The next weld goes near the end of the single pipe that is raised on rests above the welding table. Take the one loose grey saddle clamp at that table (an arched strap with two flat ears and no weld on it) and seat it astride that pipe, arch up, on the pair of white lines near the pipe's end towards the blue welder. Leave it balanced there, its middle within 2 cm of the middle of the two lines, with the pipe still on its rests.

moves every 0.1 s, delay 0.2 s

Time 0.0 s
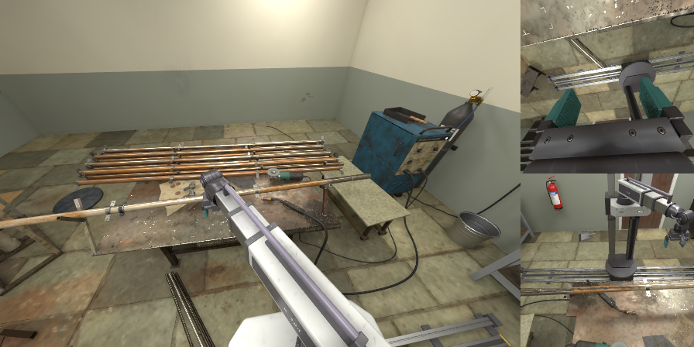C539 R454655369500600500599500515094e469606349

hold
R505500505502500500500
R514500512506500501500
R525499521510499502500
R534498529514499502500
R539496535516499503500
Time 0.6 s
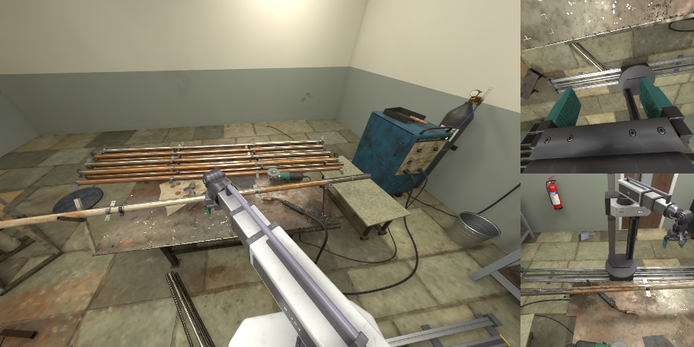C539 R460654375498600509599500515094e473606349

R543494538518499503500
R545492539519499503500
R545490539519499503500
R545488539519499503500
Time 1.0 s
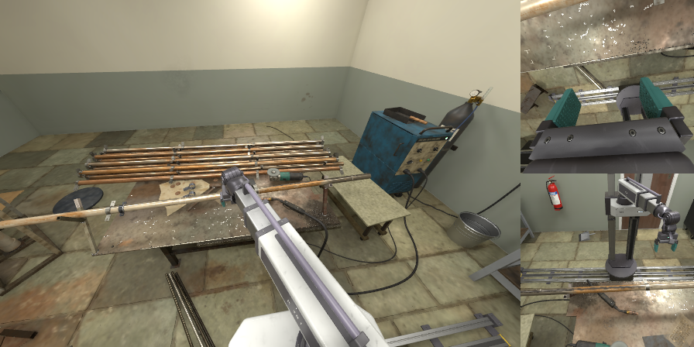C539 R474653387494596528599501517094e489606351

R544486539519500503500
R542485536518500502500
R538485533516500502500
R530487526513499501500
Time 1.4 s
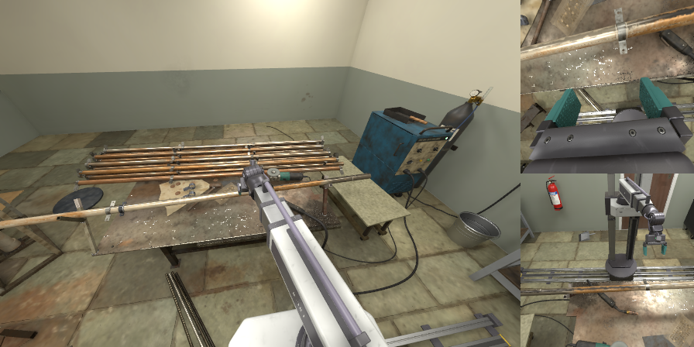C539 R491648402490586550598501518094e504606354

R522490519510500501500
R514493512507500501500
hold
R502499502501500500500
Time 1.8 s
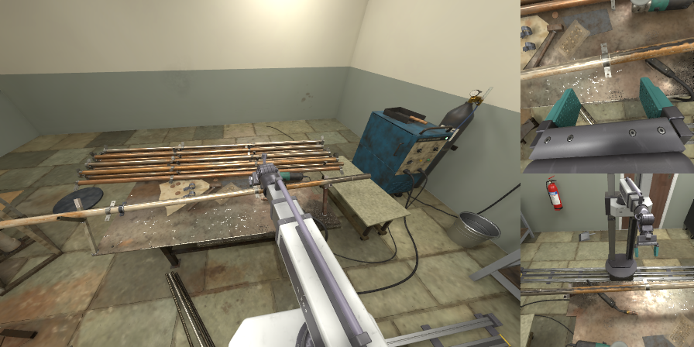C539 R501644410488578561598500519094e513606356

hold
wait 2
R500503500e500504499
R500509500e500509500
R500516500e500517500
